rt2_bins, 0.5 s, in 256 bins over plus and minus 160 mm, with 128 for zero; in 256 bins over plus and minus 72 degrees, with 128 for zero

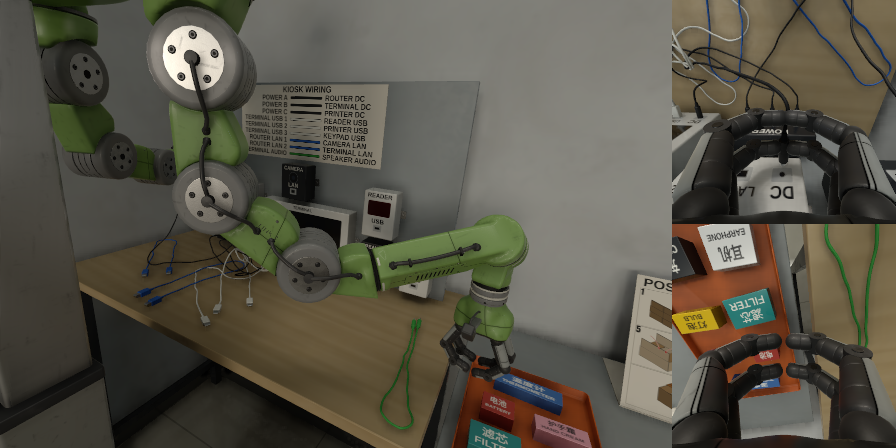R 339 -574 922, 5 0 -100, 17 99 0, 3, tips 19 -9 131, 18 10 130, -18 9 131, -18 -9 130. L 579 377 1045, 0 0 -100, 0 100 0, 0, tips 19 6 129, 18 -4 129, -18 -10 129, -18 11 129. Base. Camera -247 -581 1336, 85 46 -28, 49 -87 6

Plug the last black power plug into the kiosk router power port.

0 128 128 128 128 128 128 250 128 128 128 128 128 128 128 128 128 128 128 128 129 128 128 128 128 128 255 128 128 128 128 128 128 128 128 128 128 128 128 128 128 128
